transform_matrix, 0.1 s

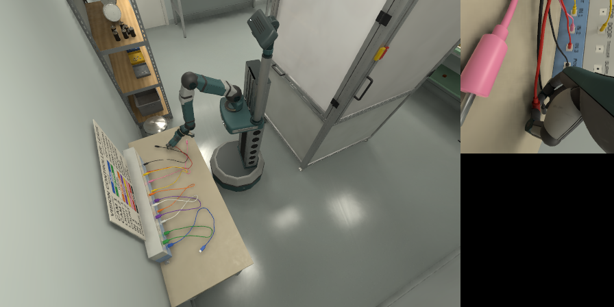R 571 87 2, 61 -39 -69, 58 82 5, 2, tips 17 34 106, 19 58 107, 6 43 68. Base. Camera 350 1069 1283, -13 -52 -84, -97 24 1
matrix: -0.540 0.577 0.613 0.571 0.426 0.815 -0.393 0.087 -0.726 0.049 -0.686 0.002; gripper: 0.002; thumb: 0.017 0.034 0.106; index: 0.019 0.058 0.107; middle: 0.006 0.043 0.068
base: 0.000 0.000 0.000

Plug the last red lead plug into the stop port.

matrix: -0.538 0.579 0.613 0.571 0.426 0.814 -0.395 0.088 -0.727 0.048 -0.684 0.006; gripper: 0.000; thumb: 0.018 0.043 0.102; index: 0.020 0.048 0.103; middle: 0.006 0.043 0.066
